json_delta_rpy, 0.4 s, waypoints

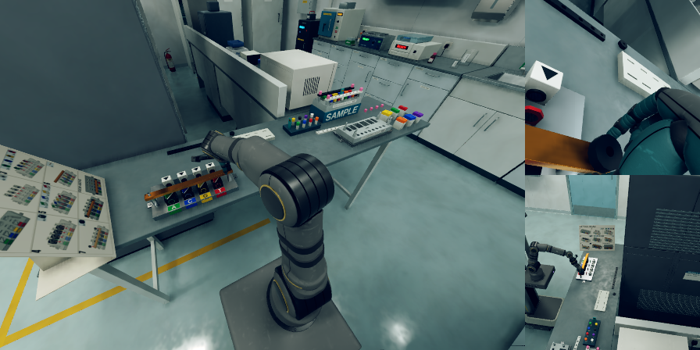R 530 18 102, 0 0 -100, 87 -49 0, 24, tips 13 13 104, 12 64 105, 5 36 59. Base. Camera 11 122 584, 62 -31 -72, -45 -89 0

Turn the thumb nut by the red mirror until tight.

{"arm": {"position": {"x": 0.8, "y": -1.4, "z": 2.1}, "rotation": {"roll": -0.6, "pitch": 0.0, "yaw": 44.5}, "thumb": {"thumb_x": -0.4, "thumb_y": 0.3, "thumb_z": 0.0}, "index": {"index_x": 0.1, "index_y": 0.7, "index_z": 0.0}, "middle": {"middle_x": 0.0, "middle_y": 0.9, "middle_z": 3.2}}, "base": {"forward": -0.6, "left": 0.7, "turn_left": 0.0}}
